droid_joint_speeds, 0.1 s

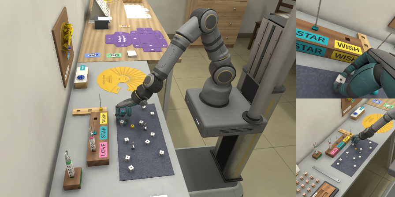R joints 9 24 28 119 82 -20 -44, 524 120 15, 14 31 -94, 91 -42 0, 4, tips 13 27 105, 13 51 105, 5 37 62. Torso joints 459. Camera 546 812 665, -15 -78 -60, -99 15 5

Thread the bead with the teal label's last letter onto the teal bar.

[0.22, -0.21, -0.04, 0.11, -0.38, 0.69, -0.09, 1.00, 0.001, 0.018, 0.006, 0.000, 0.000, 0.000, 0.000, 0.000, 0.000, 0.000]
